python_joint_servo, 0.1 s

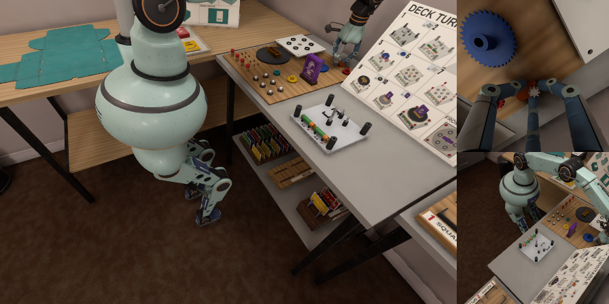R joints 6 61 48 7 61 -30, 661 -43 825, 2 9 -100, 93 36 5, 21, tips 0 -20 146, 15 9 146, -15 10 146. Torso joints 263. Base. Camera -155 -623 1278, 30 57 -77, 89 -45 2
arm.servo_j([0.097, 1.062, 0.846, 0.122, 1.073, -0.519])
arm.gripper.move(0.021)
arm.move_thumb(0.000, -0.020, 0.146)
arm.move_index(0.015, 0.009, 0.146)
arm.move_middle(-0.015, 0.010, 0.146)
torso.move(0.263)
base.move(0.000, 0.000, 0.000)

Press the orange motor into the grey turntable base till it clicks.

arm.servo_j([0.097, 1.061, 0.846, 0.122, 1.074, -0.519])
arm.gripper.move(0.000)
arm.move_thumb(0.000, -0.006, 0.138)
arm.move_index(-0.002, -0.001, 0.135)
arm.move_middle(0.002, -0.002, 0.135)
